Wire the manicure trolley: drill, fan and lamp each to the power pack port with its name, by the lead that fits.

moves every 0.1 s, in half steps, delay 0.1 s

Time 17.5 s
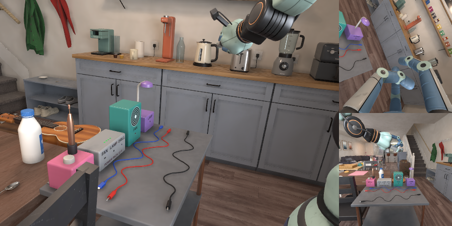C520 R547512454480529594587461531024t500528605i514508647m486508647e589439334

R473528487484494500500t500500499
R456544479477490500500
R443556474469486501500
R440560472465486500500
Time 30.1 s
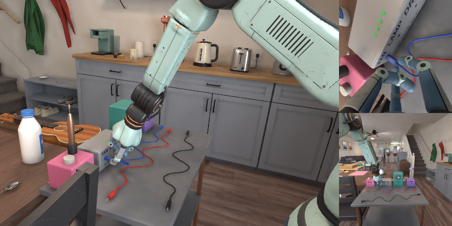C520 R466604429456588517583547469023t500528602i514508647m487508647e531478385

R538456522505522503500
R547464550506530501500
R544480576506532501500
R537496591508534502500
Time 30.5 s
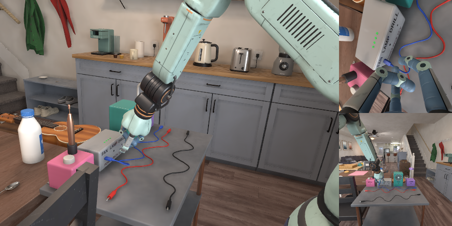C520 R474595437459587528576549457023t500528602i514507647m487508647e537471383

R535504599508534502500
R533504598508532502500
R532502597508532502500
R532502597508532502500
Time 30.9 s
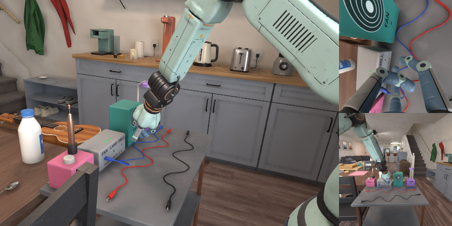C520 R483595459466584542562553442023t500528602i514507647m487508647e539474390

R531502599508532502500
R531502599508532502500
R532502600507532504500
R531500601509532505500
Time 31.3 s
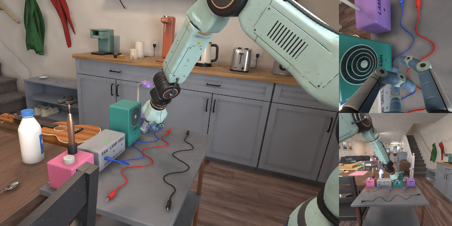C520 R490596480476581553545558432023t500528602i514507647m487508647e540480398

R530500600508530507500
R530504600508530507500
R524516597508528507500
R517528591507526508500
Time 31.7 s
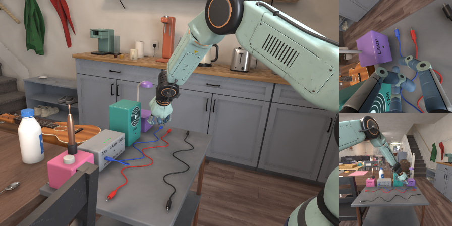C520 R498597502485577562525563427023t500528602i514507647m487508647e541490407

R510536575505522507500
R501538554504516505500
R497532533504510505500
R497524521502506504500
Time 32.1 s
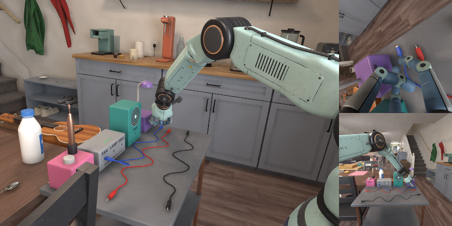C520 R500605517491575565511566426023t500528602i514507647m487508647e541505415

hold
R499504502
hold
hold
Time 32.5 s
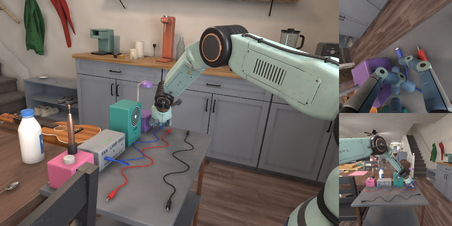C520 R500607519492575566509567426023t500528602i514507647m487508647e541510416

R501502503500504500500
R501506503500510500500
R501508503500512500500
R502510504500514500500
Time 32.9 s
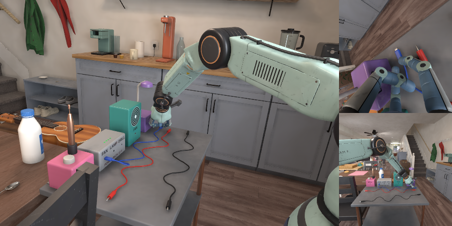C520 R500608519495575566506567426023t500528602i514507647m487508647e540512416

R501510505502516501500
R500510504503514499500
R500512504501510498500
R501512505500508500500
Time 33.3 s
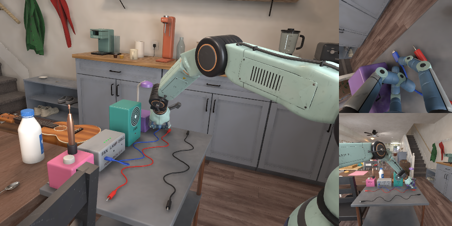C520 R501611520502574567498567426023t500528602i514507647m487508647e539517416

R501512505
R500508504500502500500
Rm499501500
Ri500501500
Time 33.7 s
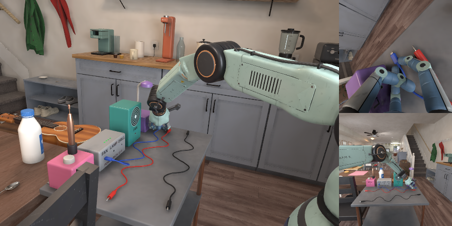C520 R501612521504574567496567426022t500528602i513507647m487507647e538521416

Ri499502500m498503500
Ri499503500m497503500
Ri490497498m508497498
Ri480491488m519490489
Ri483491490m518491490
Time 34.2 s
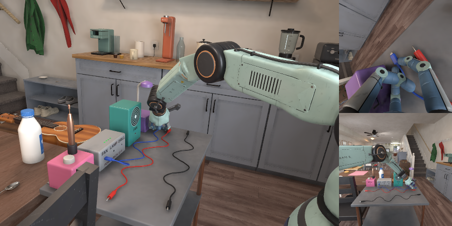C520 R501612521504574567496567426021t500528602i511507646m487507646e538521417

Ri487494491
Ri487499493m513499493
hold
hold
hold
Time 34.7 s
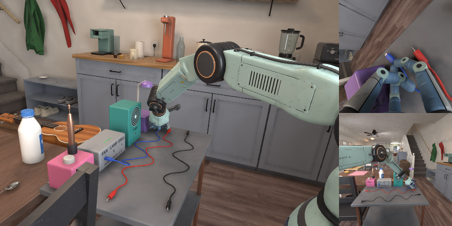C520 R501613521504574567496567426012t500528602i506501643m492501643e538521417

Rm514499493
hold
hold
R500486500501492498500
R501470498504484498500
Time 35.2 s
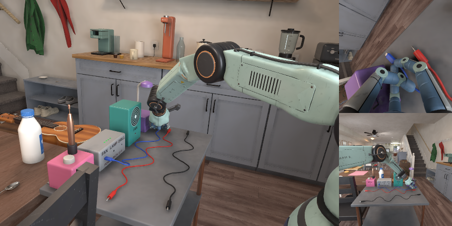C520 R501612521504574567496567426012t500528602i506501643m492501643e538521417

R500456496505474496500
R500450488504466493500
R498458476502464492500
R498468464500464493500
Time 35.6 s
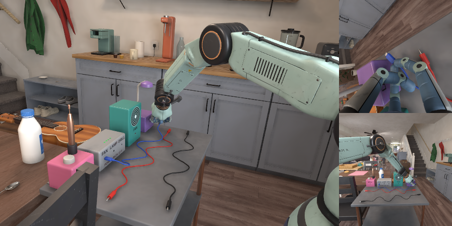C520 R500603519492572569515569429012t500528602i506501643m492501643e541509415

R497482454497464494500
R496490447494464494500
R494496443493464496500
R493500440493462496500
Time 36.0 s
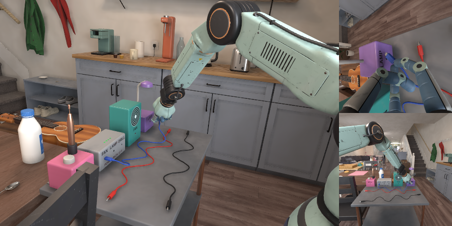C520 R499599509477574563537566435012t500528602i506501643m492501643e544496412

R494502439490462497500
R496500440492464498500
R496500440491464499500
R496502440491464499500
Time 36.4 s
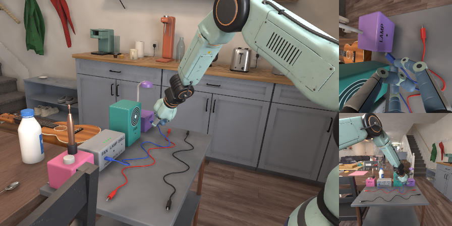C520 R497599495463578550556562445012t500528602i506501643m492501643e546488410

R493504445491464499500
R488506449490464501500
R485510459490464501500
R483514469493464500500
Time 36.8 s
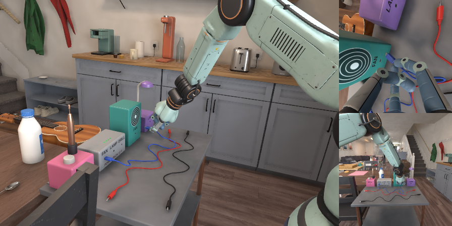C520 R494600483451581533569559458012t500528602i506501643m492501643e548485409

R484518484495470501500
R482518494496476502500
R486514501499484502500
R489510503499490502500
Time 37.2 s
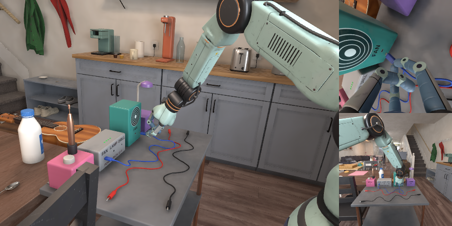C520 R490603479445581519576558472012t500528602i506501643m492501643e549489412

R495506501499494502500
hold
hold
hold
R492500502
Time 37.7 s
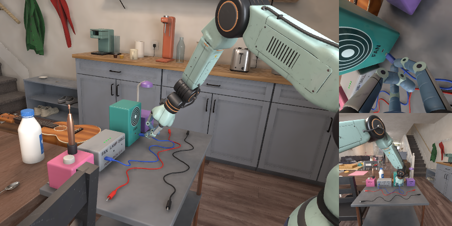C520 R489604480444581517577559474012t500528602i506501643m492501643e549492413

R486500504
R488500505
R491500504
hold
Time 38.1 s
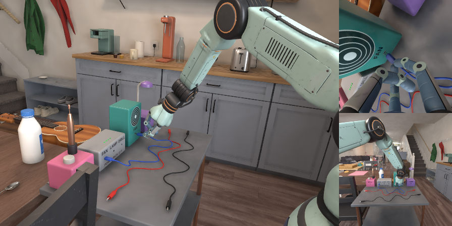C520 R487605480444581517577558474012t500528602i506501643m492501643e548493413

R497500501
hold
hold
R493500500504504505500
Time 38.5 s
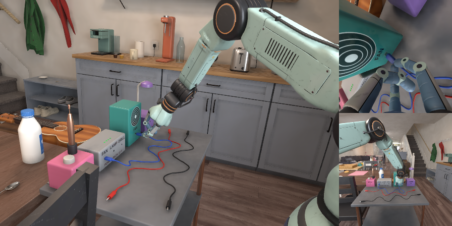C520 R486605481444581517577559474012t500528602i506502643m492502644e547493413

R488500500508506507500
R485498503
R481498505502502501500
R480498507
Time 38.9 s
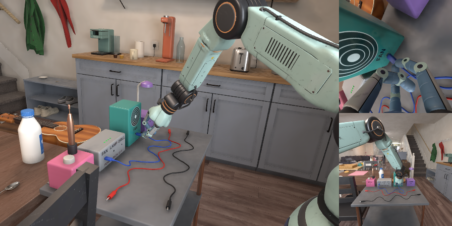C520 R485604481442579521575561474014t500528602i507504644m493504644e547493413

R480496507
R477496508
R474498508
R473500507
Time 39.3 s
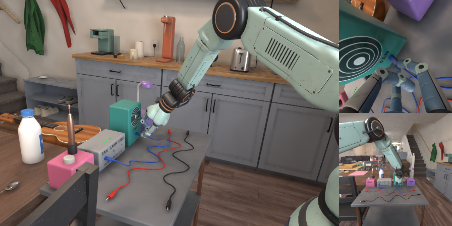C520 R483603481443579521575561474018t500528602i506509645m492509645e546493412

R472500509
hold
hold
R475504507
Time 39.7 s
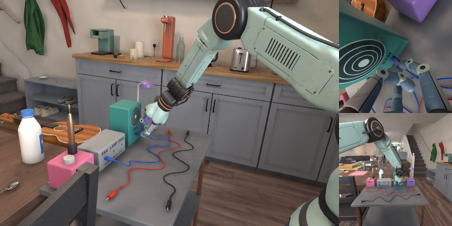C520 R483602482443580521575560474023t500528602i507513645m492513646e546493412

hold
R477506508
R484508504
R492510502
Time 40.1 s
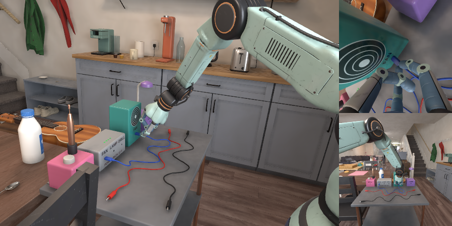C520 R482602482444580521575560474024t500528602i507514645m492514646e546493412

R497512501
R501512498
R502510497
R501506498i486494492m514494492
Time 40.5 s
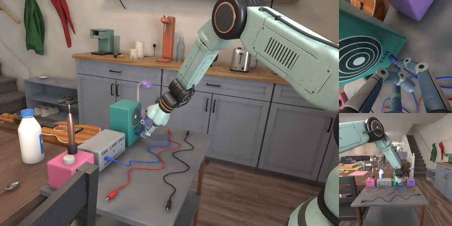C520 R484604481443579521575561474016t500528602i507507645m492507645e546493412

R500504500i486496492
Rm513497492
hold
hold
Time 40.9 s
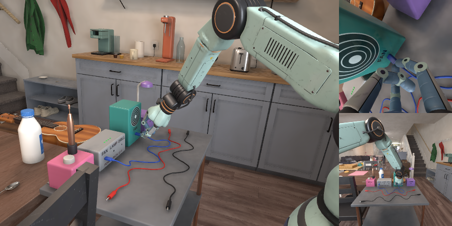C520 R484604481442579522574562474014t500528602i507504644m493504644e546493412

Ri503503499m497503499
Ri512507498m488507498
hold
Ri511506500m490505500
Ri501500503m499500503
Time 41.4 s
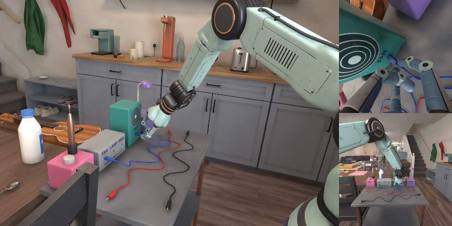C520 R484605481442579522574562474026t500528602i514509642m485509642e546493413

Ri497498504m504498504
Ri495497503m505497503
hold
hold
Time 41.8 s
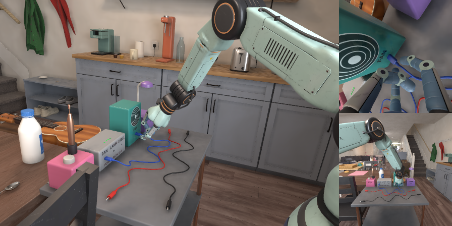C520 R484605481442579522574562474027t500528602i516509646m484509646e546493413

hold
R506488497498508499500
R515476495498518499500
R522464494499526497500
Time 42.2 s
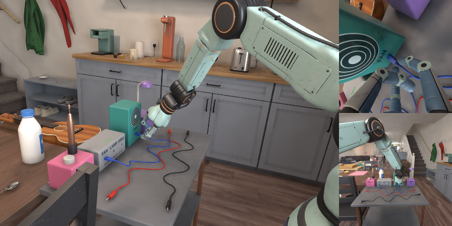C520 R485604481443579523574561472024t500528602i514508646m486508646e547492412

R527460497499534495500
R532466505498538496500
R535478516499536497500
R537490524499536497500
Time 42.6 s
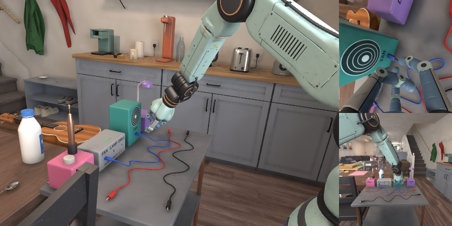C520 R491596481452580534566559454024t500528602i514508646m486508646e548482406

R539500532499538497500
R540504535501538498500m500500501
R539504537503538499500
R535506534504536500500
